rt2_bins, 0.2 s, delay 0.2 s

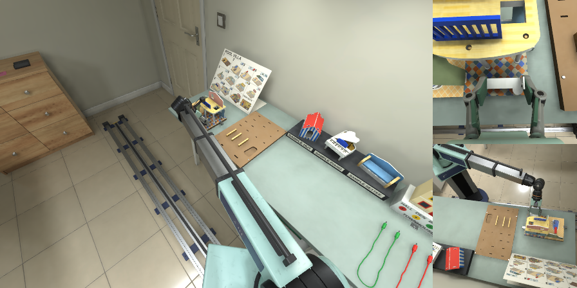R 843 362 41, 45 -41 -79, -67 -74 0, 61. Base. Camera 30 179 790, 64 8 -77, 13 -99 0

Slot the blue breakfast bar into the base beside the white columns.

0 128 128 128 128 128 128 119 128 128 128
